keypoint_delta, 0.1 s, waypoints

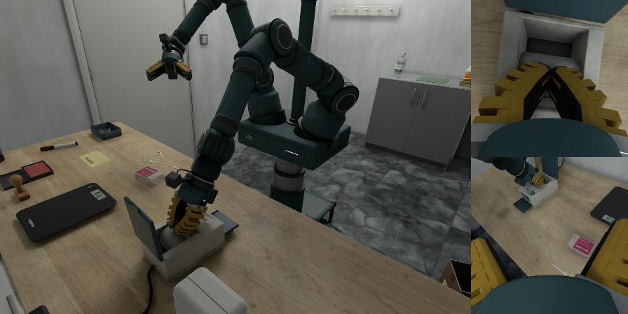R -220 196 950, 6 36 -93, -100 0 -7, 87. L -128 429 490, -43 81 -40, -68 0 73, 0. Camera 511, 0 46 89, 100 0 0

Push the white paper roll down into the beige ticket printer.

R500500500 L500507501497500501503500495
